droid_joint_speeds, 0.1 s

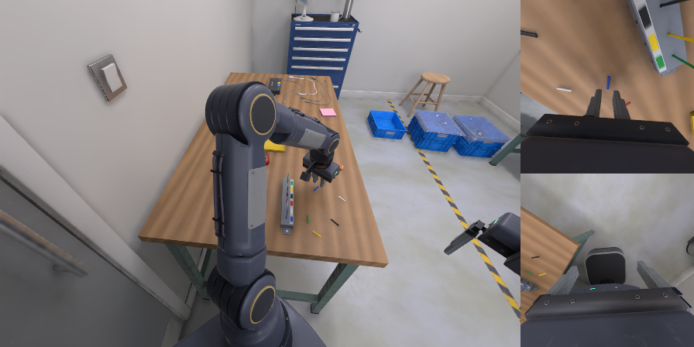R joints -34 27 -3 80 -16 84 34, 443 -49 991, 0 0 -100, 0 -100 0, 110. L joints 16 18 -2 101 -24 42 5, 480 376 837, 25 4 -97, -17 98 0, 20. Torso joints 381. Camera 17 68 1397, 39 58 -71, 83 -56 0

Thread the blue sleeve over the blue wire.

[0.00, 0.00, 0.00, 0.00, 0.00, 0.00, 0.00, 0.00, 0.03, 0.07, -0.03, 0.07, -0.03, -0.16, 0.01, 0.82, 0.000]
